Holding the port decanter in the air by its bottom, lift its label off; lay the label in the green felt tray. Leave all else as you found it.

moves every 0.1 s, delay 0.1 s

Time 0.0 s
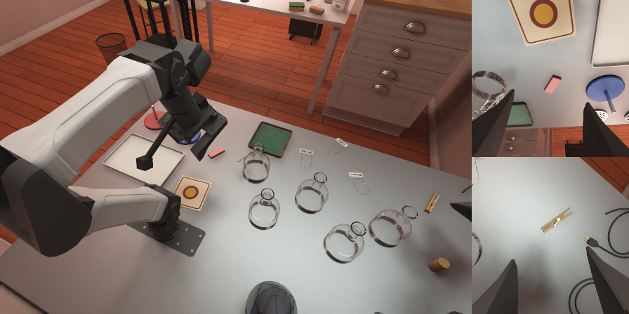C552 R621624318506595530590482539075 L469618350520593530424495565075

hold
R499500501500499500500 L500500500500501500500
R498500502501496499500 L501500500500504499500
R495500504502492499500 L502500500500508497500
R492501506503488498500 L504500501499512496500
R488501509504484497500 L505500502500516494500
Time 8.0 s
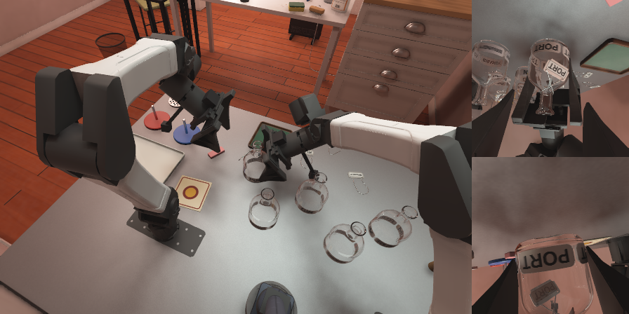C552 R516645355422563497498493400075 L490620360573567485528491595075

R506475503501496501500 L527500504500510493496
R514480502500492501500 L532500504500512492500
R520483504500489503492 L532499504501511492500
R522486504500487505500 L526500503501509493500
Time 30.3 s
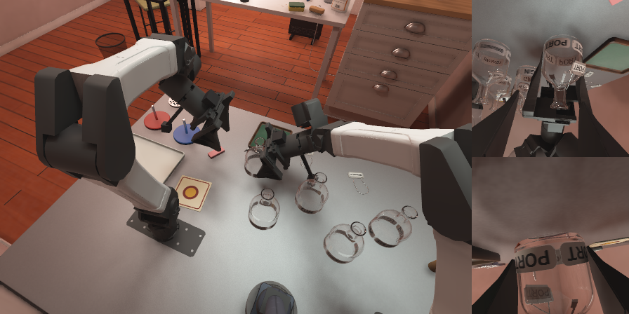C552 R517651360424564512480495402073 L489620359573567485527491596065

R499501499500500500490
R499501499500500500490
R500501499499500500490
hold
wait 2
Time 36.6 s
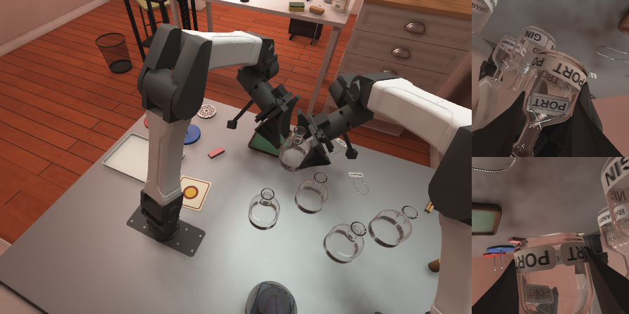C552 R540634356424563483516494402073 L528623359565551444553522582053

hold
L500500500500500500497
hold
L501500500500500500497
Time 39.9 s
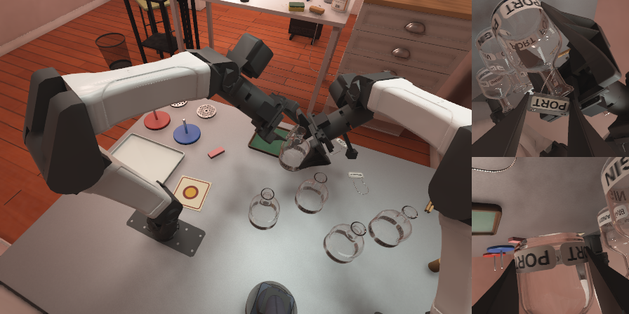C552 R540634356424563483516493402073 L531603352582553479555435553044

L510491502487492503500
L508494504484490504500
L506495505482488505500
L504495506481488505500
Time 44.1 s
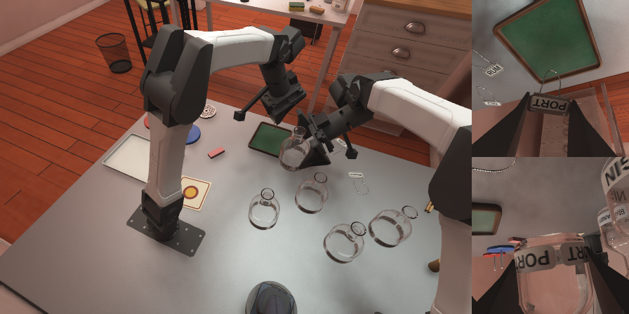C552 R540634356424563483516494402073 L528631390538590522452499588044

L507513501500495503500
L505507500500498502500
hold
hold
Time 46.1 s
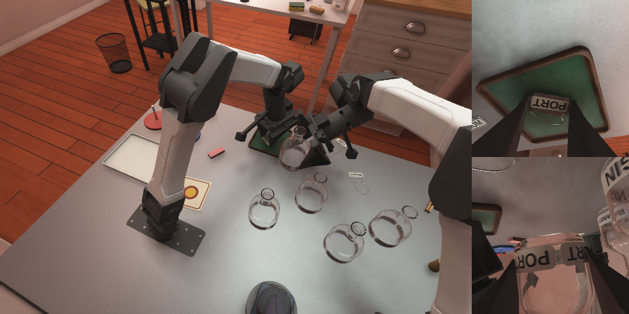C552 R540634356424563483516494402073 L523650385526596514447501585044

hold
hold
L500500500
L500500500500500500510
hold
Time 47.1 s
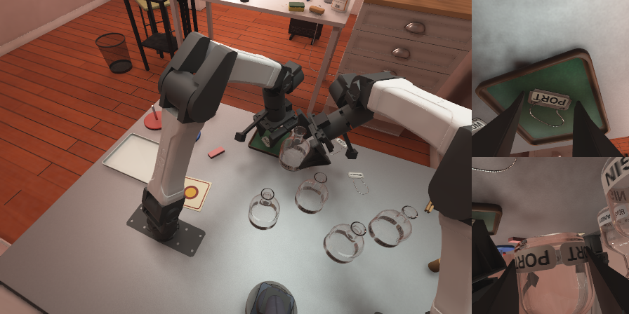C552 R539634356424563483516494402073 L523650385525596514447501585061

R490496503501503503500 L492478504500499500505
R488496503500503503500 L483472507500498500500
R486495503500503503500 L473469510501496500503
R484495503500504503500 L463469513501493499500
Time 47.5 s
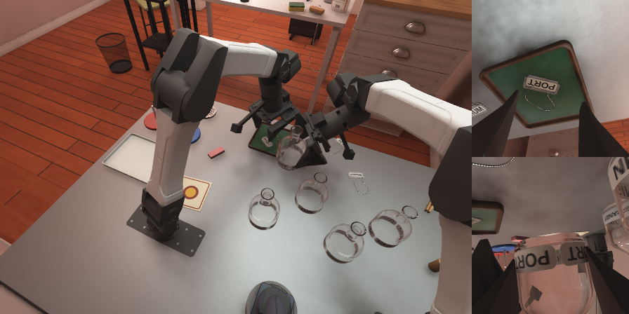C552 R537634357423563486513494401073 L517639387525596516445501583069

R483496504500505502500 L456471514501491498503
R481497504500505502500 L451471516502489498500
R480498505500505502500 L450472516503487498500
R480498504500505502500 L453476514503487497500
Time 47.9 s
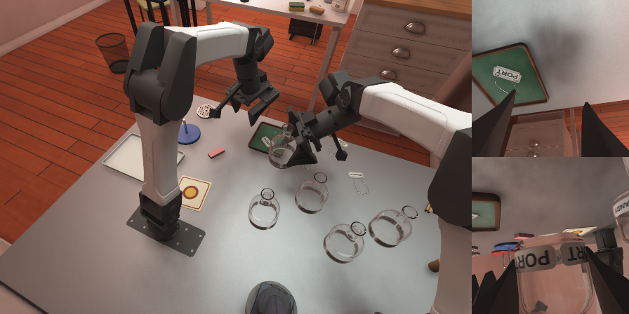C552 R531634358423563491506493400073 L500629394524595522434500575072

R481498505501505502500 L459480511503488497503
R481498505501505502500 L470485508502491498500
R481499505501505502500 L480489505502493498500
R481501504501505502500 L489494502
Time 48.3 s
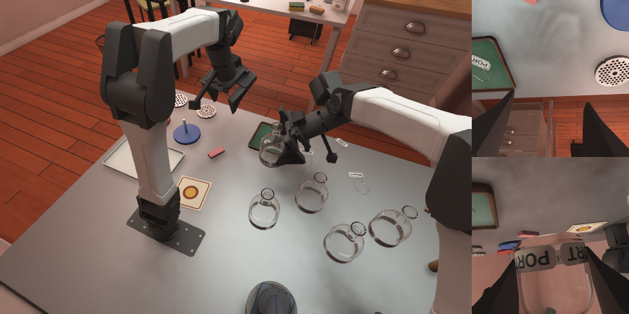C552 R525635360422563496499493400073 L488623397524593528425500566075

R482502504501505502500
R484504503501504502500
R486505502502504502500
R488508502502503502500
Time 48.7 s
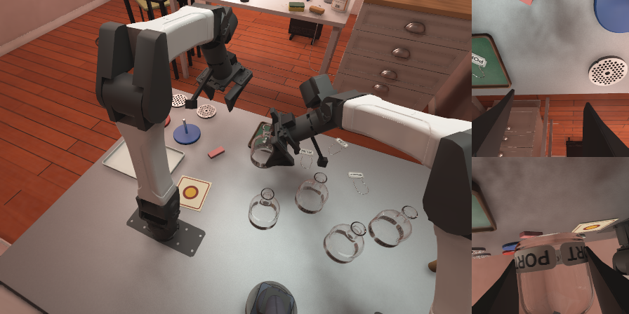C552 R520639360423563501492493401073 L486622397524593529424500565075

R490508503502502502500
R491509502501501502500
R493510501501501502500
R495510501
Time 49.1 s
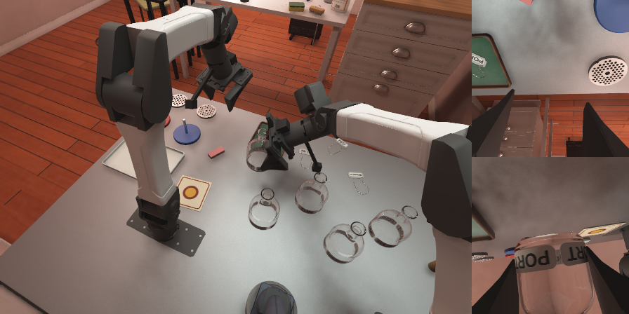C552 R518643360423563503490493401073 L486622397524593529424500565075

R496510501
R496509501
R496507502502500501500
R496506503
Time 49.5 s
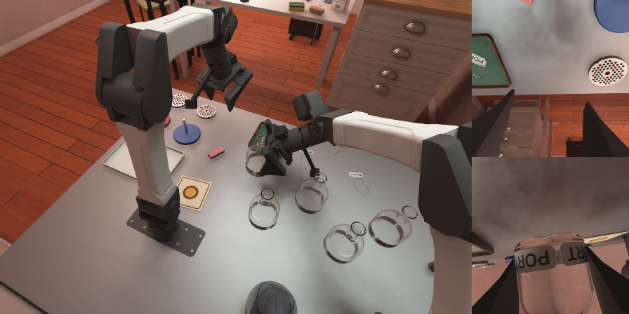C552 R518648359423564504489493401073 L486622397524593529424500565075

R496504503
R496503503
R496501502502499502500
R496501502
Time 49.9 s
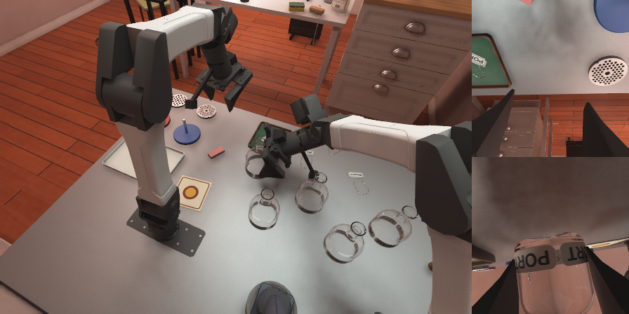C552 R517650360423564505489494401073 L486622397524593529424500565075

R497502501
R497502500
hold
hold
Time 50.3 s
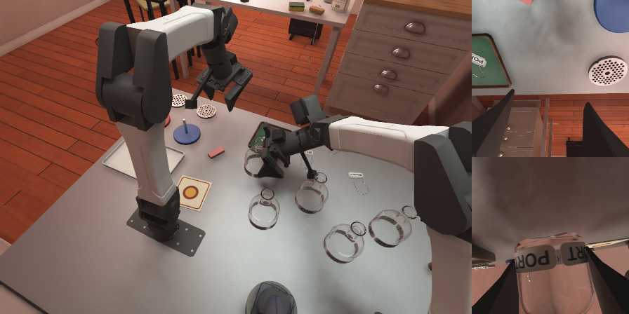C552 R517651360423563505489495401073 L486622397524593529424500565075

hold
R499502499499499500510
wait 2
R499500499500500500500
hold
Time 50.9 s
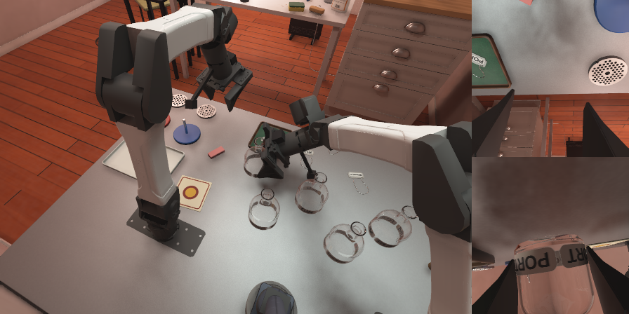C552 R517651360423563504489494401075 L486622397524593529424500565075

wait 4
R501499499
R503498499
R505498499
R507496499
R510493499
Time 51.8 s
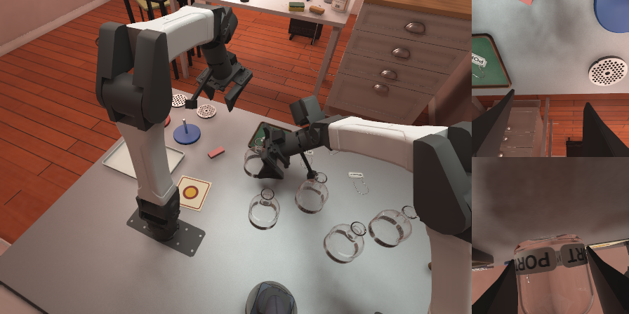C552 R518651360423563505489494401075 L486622397524593529424500565075

R512489499
R514485500
R515480501
R515475502500501499500
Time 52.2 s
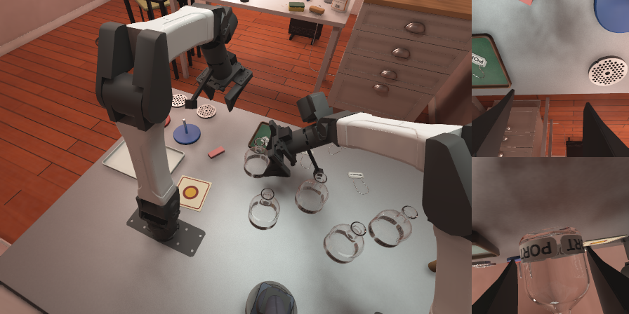C552 R522647360423564505489494401075 L486622397524593529424500565075

R516471502500502498500
R517468502500503497500
R518467502499504496500
R519466503499505495500
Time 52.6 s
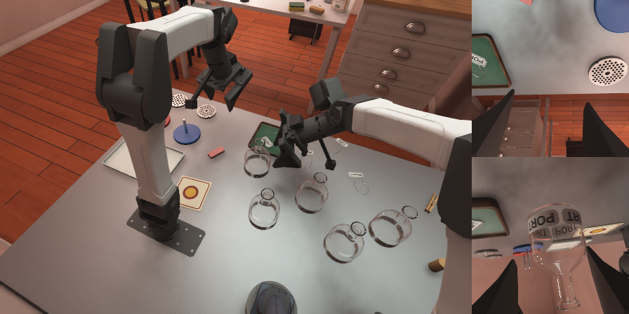C552 R529636361425566507486494401075 L486622397524593529424500565075

R519466503499505495500
R518467501500505495500
R518470500500506495500
R516474501499505495500
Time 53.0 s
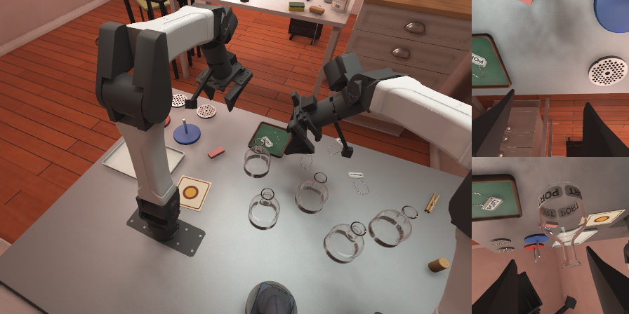C552 R535623362430570511480495402075 L486622397524593529424500565075

R513478501499504496500
R508484500500503497500
R505490499
hold
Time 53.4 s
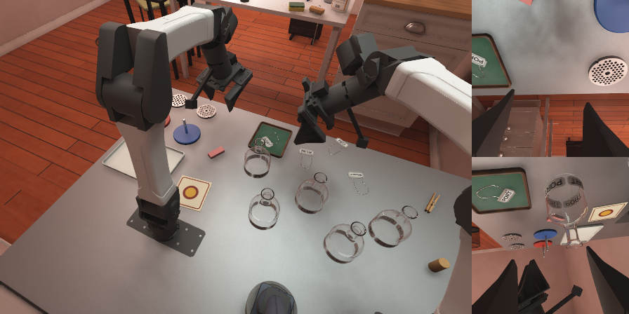C552 R539617362433573513475495403075 L486622397524593529424500565075

hold
hold
hold
hold
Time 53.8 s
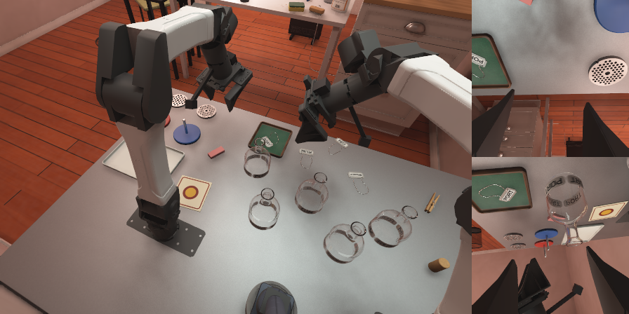C552 R540616362434574514474495403075 L486622397524593529424500565075

hold
hold
hold
hold
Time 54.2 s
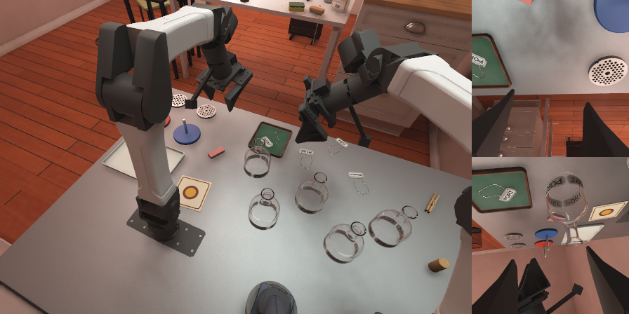C552 R540616362434574514474495403075 L486622397524593529424500565075

hold
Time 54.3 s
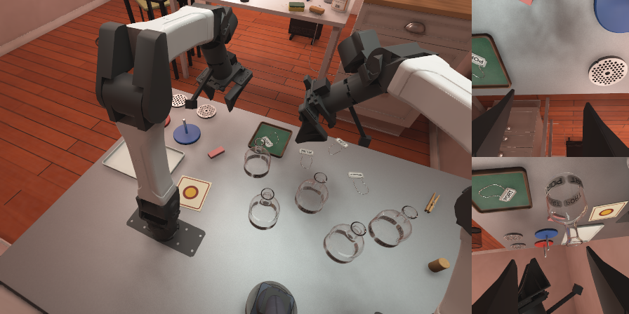C552 R540616362434574514474495403075 L486622397524593529424500565075

hold
hold
R501499500
hold
R501499500
done
